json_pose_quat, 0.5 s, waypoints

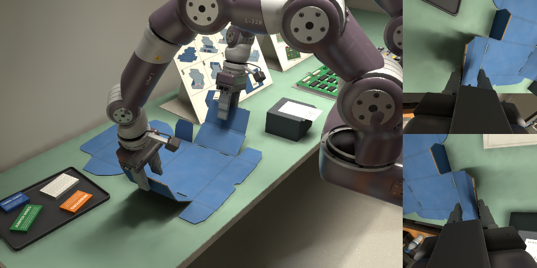R 482 -114 93, 0 26 -96, -1 -96 -26, 40. L 488 246 92, -1 -26 -97, -2 -97 26, 40. Base. Camera -30 865 701, 44 -73 -52, -85 -52 0
{"right": {"position": [0.482, -0.114, 0.093], "rotation": [0.133, -0.991, 0.007, -0.001], "gripper": 0.040}, "left": {"position": [0.488, 0.246, 0.092], "rotation": [0.131, 0.991, -0.009, -0.005], "gripper": 0.040}, "base": [0.000, 0.000, 0.000]}

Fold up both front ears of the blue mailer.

{"right": {"position": [0.422, -0.168, 0.074], "rotation": [0.065, -0.998, 0.008, -0.001]}, "left": {"position": [0.429, 0.301, 0.074], "rotation": [0.065, 0.998, -0.009, -0.001]}}
